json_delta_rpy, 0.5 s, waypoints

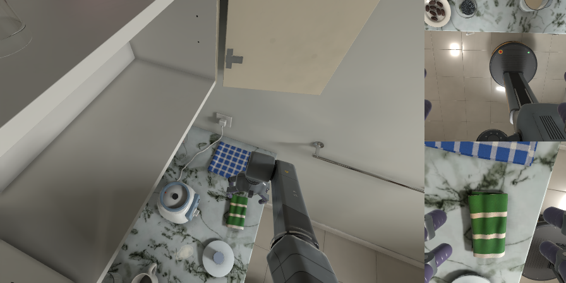R 529 -541 1041, 0 0 -100, -98 -19 0, 108, tips 22 -64 176, 22 64 176, -22 64 176, -22 -63 176. L 379 234 1616, 0 0 -100, 0 -100 0, 151, tips 22 88 176, 22 -88 176, -22 -88 176, -22 88 176. Camera 566 -247 1852, 20 -50 -85, -93 -38 0

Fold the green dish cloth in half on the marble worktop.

{"done": true}
